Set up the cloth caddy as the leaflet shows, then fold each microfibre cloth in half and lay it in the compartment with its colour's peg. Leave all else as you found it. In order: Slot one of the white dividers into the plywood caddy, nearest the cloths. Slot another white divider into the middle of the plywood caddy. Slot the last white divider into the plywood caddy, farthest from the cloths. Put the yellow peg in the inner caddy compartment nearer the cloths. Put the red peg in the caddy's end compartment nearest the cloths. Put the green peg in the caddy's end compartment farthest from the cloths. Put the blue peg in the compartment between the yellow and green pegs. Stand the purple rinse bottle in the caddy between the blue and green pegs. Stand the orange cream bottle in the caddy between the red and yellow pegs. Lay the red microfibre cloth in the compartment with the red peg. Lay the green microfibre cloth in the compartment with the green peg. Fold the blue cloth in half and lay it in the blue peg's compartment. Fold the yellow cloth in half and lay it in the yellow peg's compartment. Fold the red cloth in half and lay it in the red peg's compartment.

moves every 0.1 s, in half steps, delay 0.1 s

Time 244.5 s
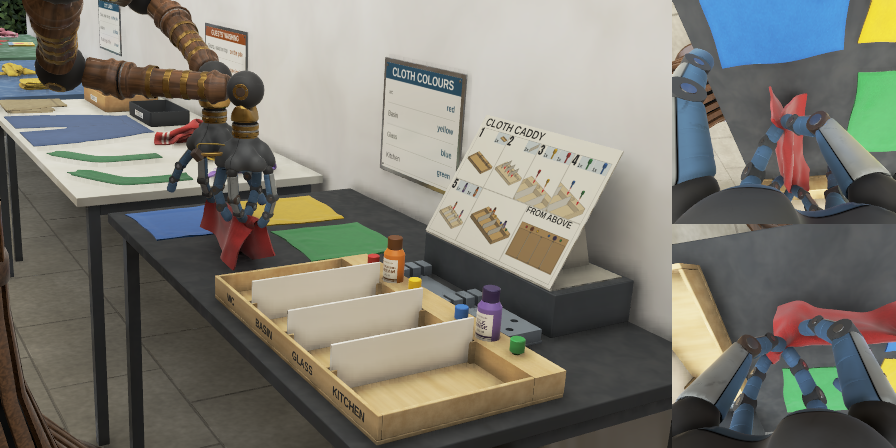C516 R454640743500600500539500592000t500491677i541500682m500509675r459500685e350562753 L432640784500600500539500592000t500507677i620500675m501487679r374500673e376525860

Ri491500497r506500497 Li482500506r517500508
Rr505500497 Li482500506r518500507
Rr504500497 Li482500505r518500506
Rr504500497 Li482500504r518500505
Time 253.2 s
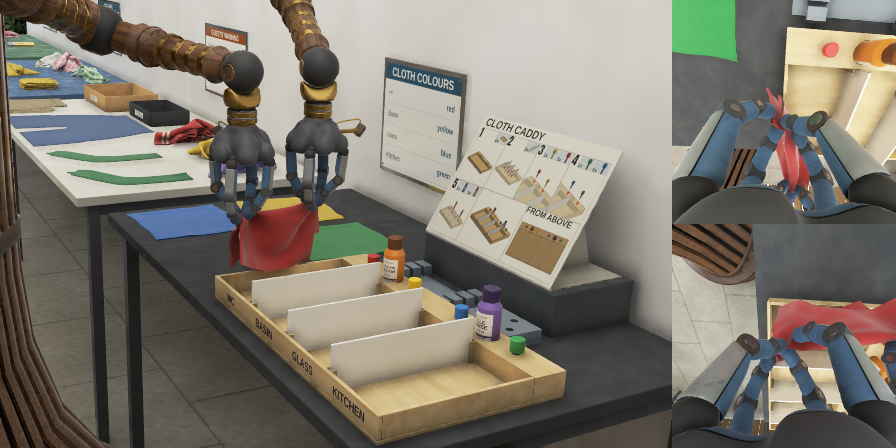C516 R458623692500600500597500476000t500493676i530500679m499510676r470500679e372541751 L495623721500600500597500476000t500507676i530500679m500487678r470500679e457508808

R504502516500520500500e502504498 L521502490500518500500
R503500512502516498500e500512496 L517498490500516500500
R503500506502510498500 L511498493500512498500
R500500502500506500500 L505498493500508498500
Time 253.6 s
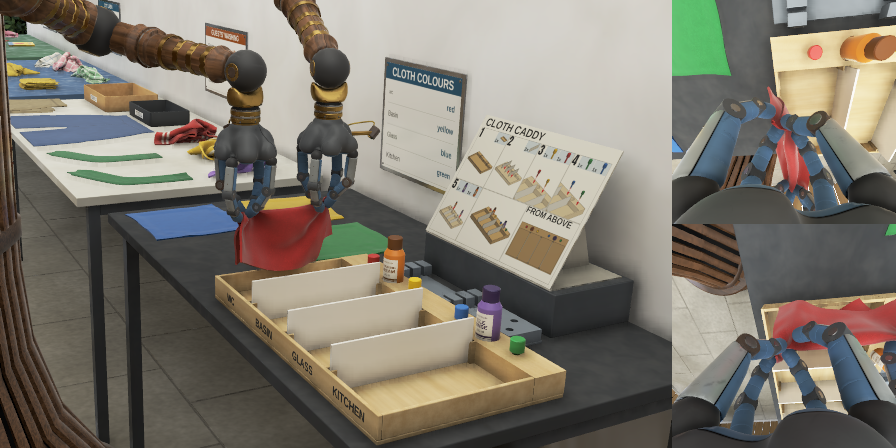C516 R459623695500600500593500464000t500493676i530500679m499510676r470500679e371541751 L499623719500600500593500464000t500507676i530500679m500487678r470500679e458509804

R498498502500504500500
R498498500
hold
hold
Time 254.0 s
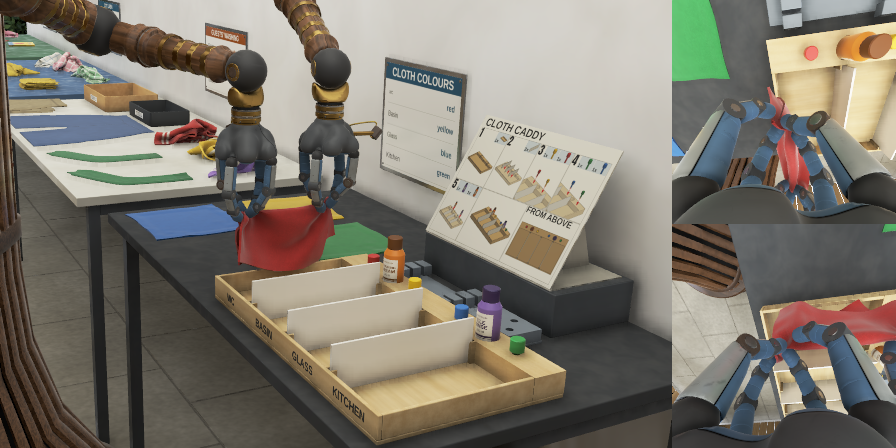C516 R459623696500600500592500461000t500493676i530500679m499510676r470500679e371541751 L500623719500600500592500461000t500507676i530500679m500487678r470500679e459509804

hold
hold
hold
hold
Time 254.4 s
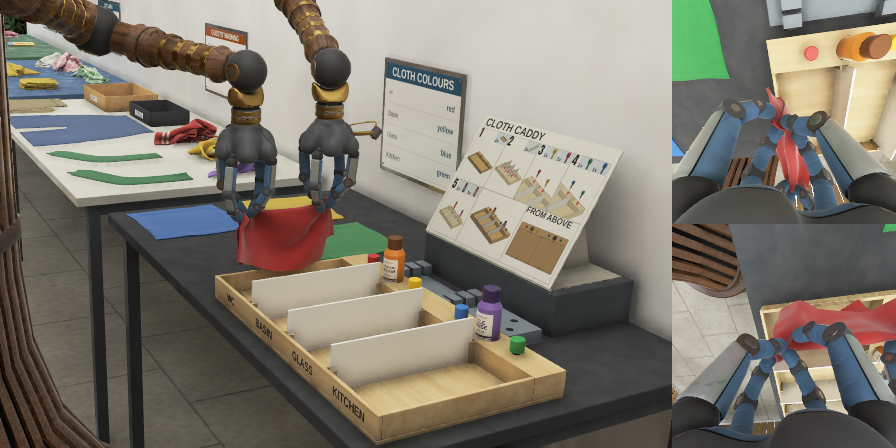C516 R459623696500600500592500461000t500493676i530500679m499510676r470500679e371541751 L500623719500600500592500461000t500507676i530500679m500487678r470500679e459509804

hold
hold
hold
hold
